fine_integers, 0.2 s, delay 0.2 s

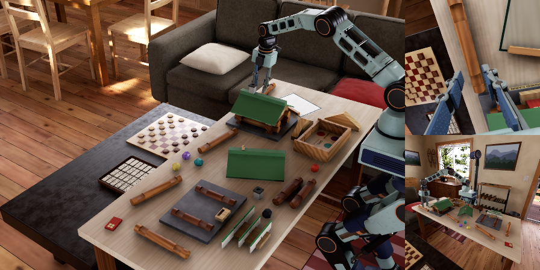R 682 -159 72, 11 0 -99, -99 -1 -11, 38. Base. Camera -274 1562 1093, 50 -67 -55, -81 -59 -3
68217,-15880,7247,-21755,21594,-1249,3840,0,0,0

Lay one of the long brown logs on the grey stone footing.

68321,-15840,5269,-21745,21583,-1200,3841,-2,19,1
